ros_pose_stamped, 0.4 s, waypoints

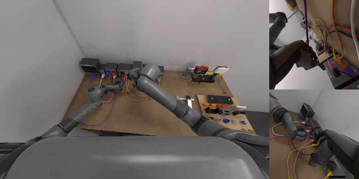R 492 8 982, 4 6 -100, 82 56 7, 19, tips 17 21 107, 26 71 109, 6 44 74, -13 40 66. L 539 98 934, 92 -38 -9, 39 92 4, 0, tips 20 -34 124, 24 -52 119, 6 -46 119, -12 -33 68. Base. Head 0 58. Camera 117 -1 1484, 53 0 -85, 0 -100 0
right_pose: {position: {x: 0.4925, y: 0.0081, z: 0.9819}, orientation: {x: 0.465, y: 0.884, z: 0.036, w: 0.005}}
right_gripper: {position: 0.0195}
right_thumb: {thumb_x: 0.0173, thumb_y: 0.0214, thumb_z: 0.1075}
right_index: {index_x: 0.0262, index_y: 0.0709, index_z: 0.1089}
right_middle: {middle_x: 0.0056, middle_y: 0.0439, middle_z: 0.0744}
right_ring: {ring_x: -0.0131, ring_y: 0.0402, ring_z: 0.0660}
left_pose: {position: {x: 0.5395, y: 0.0985, z: 0.9342}, orientation: {x: 0.160, y: 0.720, z: -0.118, w: 0.665}}
left_gripper: {position: 0.0000}
left_thumb: {thumb_x: 0.0204, thumb_y: -0.0343, thumb_z: 0.1242}
left_index: {index_x: 0.0241, index_y: -0.0520, index_z: 0.1195}
left_middle: {middle_x: 0.0056, middle_y: -0.0460, middle_z: 0.1195}
left_ring: {ring_x: -0.0124, ring_y: -0.0330, ring_z: 0.0676}
base: {forward: 0.0000, left: 0.0000, turn_left: 0.000}
head: {pan: -0.001, tilt: 1.014}

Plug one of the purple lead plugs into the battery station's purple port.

right_pose: {position: {x: 0.4913, y: 0.0087, z: 0.9798}, orientation: {x: 0.469, y: 0.882, z: 0.033, w: 0.003}}
right_gripper: {position: 0.0192}
right_thumb: {thumb_x: 0.0172, thumb_y: 0.0215, thumb_z: 0.1072}
right_index: {index_x: 0.0259, index_y: 0.0717, index_z: 0.1086}
right_middle: {middle_x: 0.0056, middle_y: 0.0438, middle_z: 0.0746}
right_ring: {ring_x: -0.0134, ring_y: 0.0400, ring_z: 0.0649}
left_pose: {position: {x: 0.5730, y: 0.1308, z: 0.8907}, orientation: {x: 0.194, y: 0.742, z: 0.082, w: 0.637}}
left_thumb: {thumb_x: 0.0221, thumb_y: -0.0554, thumb_z: 0.1165}
left_index: {index_x: 0.0234, index_y: -0.0421, index_z: 0.1142}
left_middle: {middle_x: 0.0056, middle_y: -0.0496, middle_z: 0.1201}
left_ring: {ring_x: -0.0126, ring_y: -0.0329, ring_z: 0.0676}
base: {forward: 0.0001, left: 0.0000, turn_left: 0.000}
